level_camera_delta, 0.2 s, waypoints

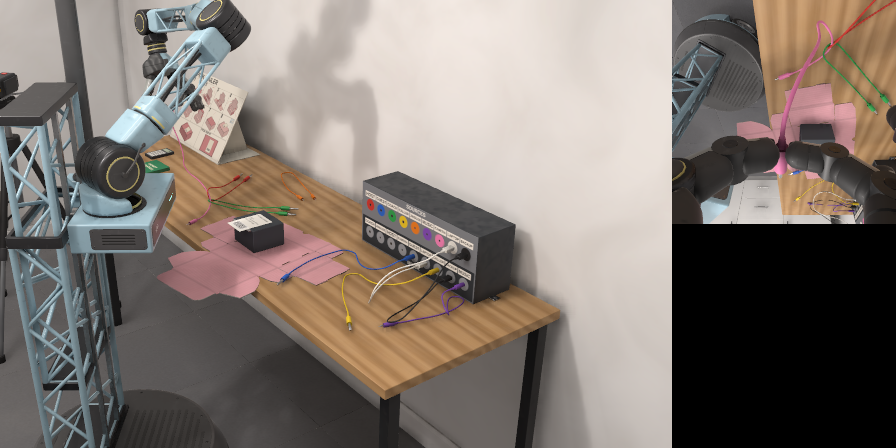R -534 758 2511, 18 94 -29, 86 0 51, 4, tips 0 -16 159, 30 95 177, 0 11 160, -30 95 176. Base. Camera 1112, 0 42 91, 100 0 0

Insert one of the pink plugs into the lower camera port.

R501501500500500500496t500511493i500500500m500482489r500500500 B500500500
